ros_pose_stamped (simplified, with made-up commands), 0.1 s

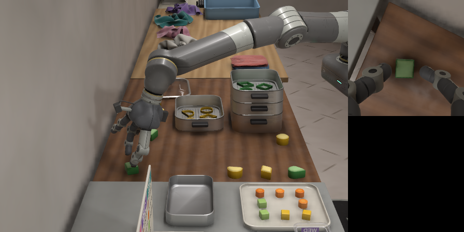R 875 247 62, 35 -2 -94, 15 -98 8, 43, tips 0 -34 176, 30 123 158, 0 31 178, -30 123 159. Base. Camera 972 1703 788, -14 -91 -39, -99 16 -2
pose: {position: {x: 0.8754, y: 0.2468, z: 0.0616}, orientation: {x: 0.981, y: 0.083, z: 0.176, w: 0.025}}
gripper: {position: 0.0426}
thumb: {thumb_x: 0.0000, thumb_y: -0.0344, thumb_z: 0.1758}
index: {index_x: 0.0303, index_y: 0.1233, index_z: 0.1583}
middle: {middle_x: 0.0000, middle_y: 0.0314, middle_z: 0.1779}
ring: {ring_x: -0.0303, ring_y: 0.1225, ring_z: 0.1590}
base: {forward: 0.0000, left: 0.0000, turn_left: 0.000}

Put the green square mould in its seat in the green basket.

pose: {position: {x: 0.8765, y: 0.2470, z: 0.0444}, orientation: {x: 0.980, y: 0.084, z: 0.176, w: 0.027}}
gripper: {position: 0.0370}
thumb: {thumb_x: 0.0000, thumb_y: -0.0314, thumb_z: 0.1748}
index: {index_x: 0.0303, index_y: 0.1233, index_z: 0.1573}
middle: {middle_x: 0.0000, middle_y: 0.0265, middle_z: 0.1769}
ring: {ring_x: -0.0303, ring_y: 0.1235, ring_z: 0.1580}
